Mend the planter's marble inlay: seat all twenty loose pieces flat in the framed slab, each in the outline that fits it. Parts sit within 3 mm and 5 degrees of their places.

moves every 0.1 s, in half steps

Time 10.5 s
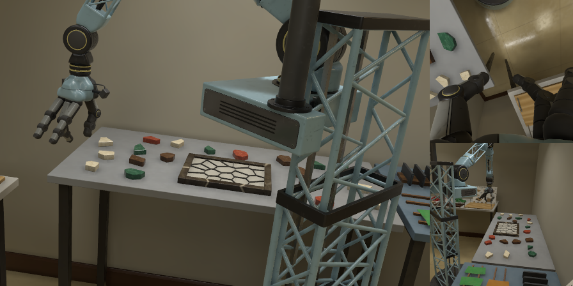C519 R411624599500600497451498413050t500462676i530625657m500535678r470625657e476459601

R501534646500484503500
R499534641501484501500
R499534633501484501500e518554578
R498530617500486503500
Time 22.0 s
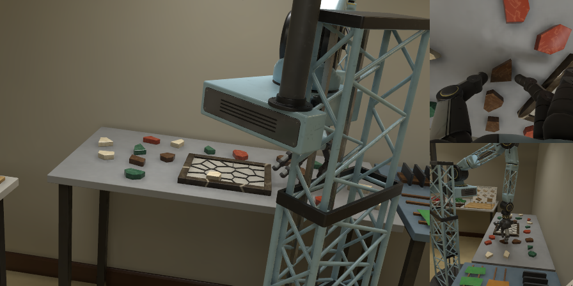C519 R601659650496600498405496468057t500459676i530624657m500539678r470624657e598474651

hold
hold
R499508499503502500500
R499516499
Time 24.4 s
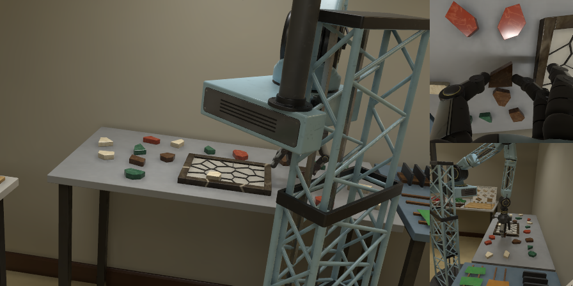C519 R592652647497600501406497533045t500464676i530600674m500532678r470600674e591467649

R456500487501598501500
R455500486500598503500r500497501
R453500487499598501500i500498501
R455500486499600501500
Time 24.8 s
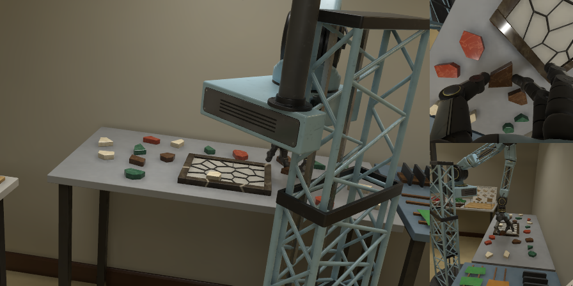C519 R582652645499600503452497587045t500464676i530596676m500532678r470595676e586467650

R456500487500600500500
R455498488501598501500
R455498486501598501500
R456500487501600501500
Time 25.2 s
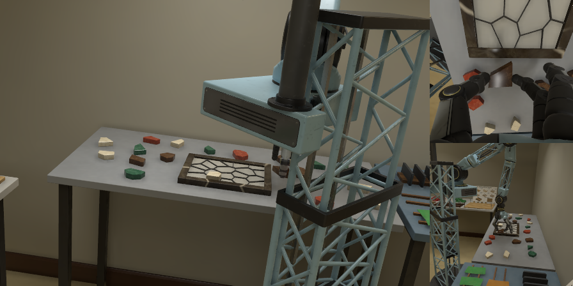C519 R573652642501600504522496597045t500464676i530594677m500532678r470595676e582468651

R455500488500600503500e511510503
R455500488500598503500e517512503
R456502487499598501500e521518504
R455506486499600501500
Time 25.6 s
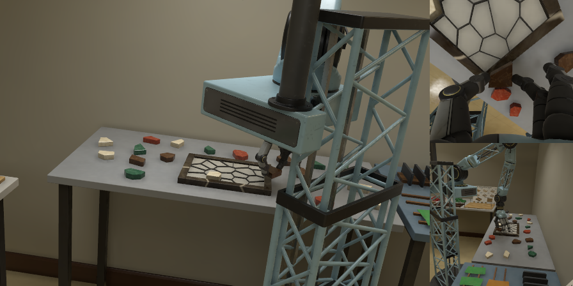C519 R564652639503600502582497558045t500464676i530594677m500532678r470595676e585470652

R455508488501598501500
R459508490501592501500
R465506490500580503500
R476504493500556503500
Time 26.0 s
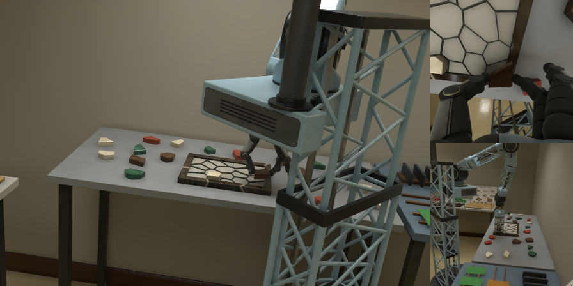C519 R555654637503600500600497495045t500464676i530594677m500532678r470595676e593477654

R487504496500530500500
R493502499500512500500
hold
hold
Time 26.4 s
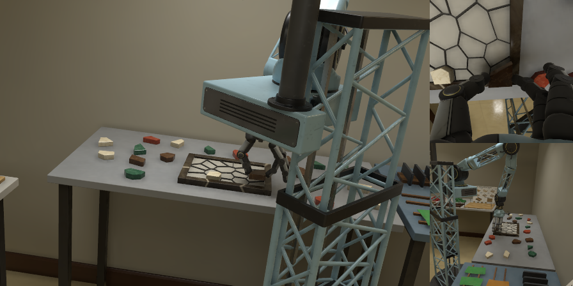C519 R553654637503600499598497480045t500464676i530594677m500532678r470595676e595479655

R501500499500500500500
hold
R500500500
R501504501496500501500
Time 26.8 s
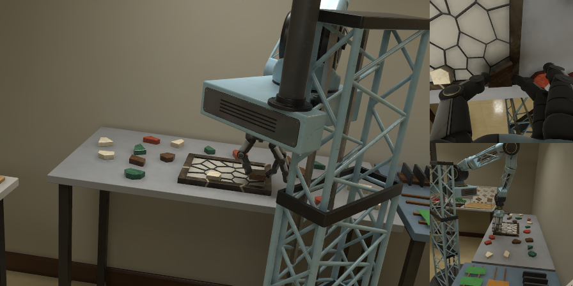C519 R553654637503600499598497480045t500464676i530594677m500532678r470595676e596480655

R501510504493500501500
R500516506
R497518503497500500500e501520510
R500516500e510522507
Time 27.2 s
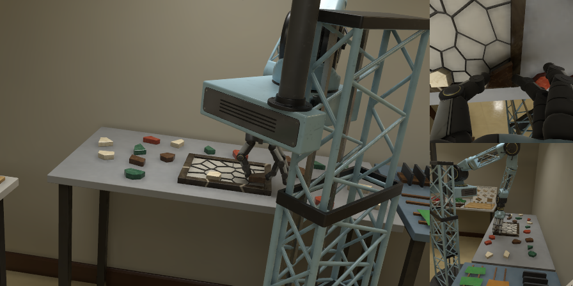C519 R553658637502600495598497480045t500464676i530594677m500532678r470595676e594481656

R500514500t500506499m500492499e508518506
R500510500t500502500m500497500e504512504
R500506500t500499500m500500499e503508503
Rm500500499e501504501
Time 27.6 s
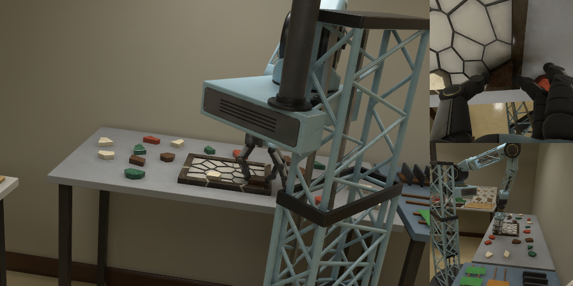C519 R553660637502600495598497480047t500463676i530594677m500533678r470595676e595484657

R500502500t500499500m500501500
Rt500499500m500501500
Rt500498500m500502500
Rm500502500
Ri500506497m500502500r500505497
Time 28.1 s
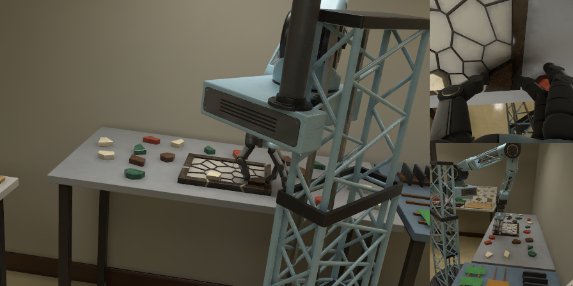C519 R553660637502600495598497480051t500461676i530594677m500535678r470595676e595485657

Ri500517491m500502500r500516491
R500494500i500523486r500520488
R500488500i500521486r500519488
R500480500i500514489r500512492
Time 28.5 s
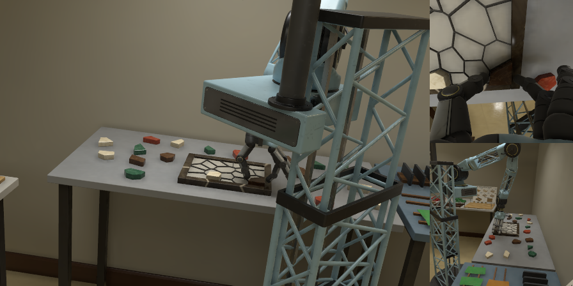C519 R553659637502600495598497480052t500461676i530618663m500536678r470615664e594483657

R500478500t500502500i500510492m500499500r500511491
R507476507500496500500t500501500m500500501
R520476517500492500500t500503499i500501499m500495499r500503497
R545482543501480501500t500501500i500499500m500499500r500502498
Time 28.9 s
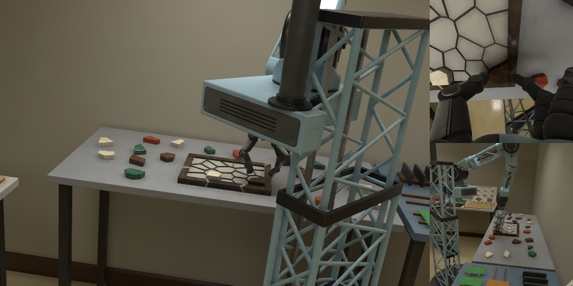C519 R556654640502600496599497484049t500462676i530624658m500534678r470623658e592476654

R569488567501468501500i500500499
R584494582500462500500t500503500i500501500m500496500r500501500
R586498587501460499500t500501500i500502499m500499500r500501500
R584500588503460500500
